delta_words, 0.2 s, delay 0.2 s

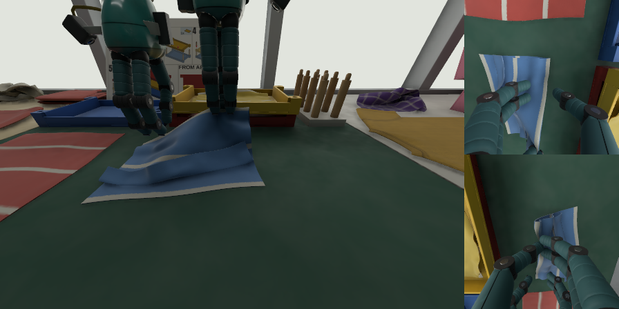R -14 56 238, 0 100 0, 1 0 -100, 0, tips 0 -5 146, 12 5 147, -12 6 147. L -120 87 247, 0 100 0, 4 0 100, 34, tips 0 26 146, 12 -25 147, -12 -25 147. Base. Head 0 32. Camera 145, 0 53 85, 100 0 0

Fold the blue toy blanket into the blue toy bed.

R down 1t500509496i500493497m500493497 L right 4 down 22 away 2 cw 1 close 1t500500500i500500500m500500500 B500500500
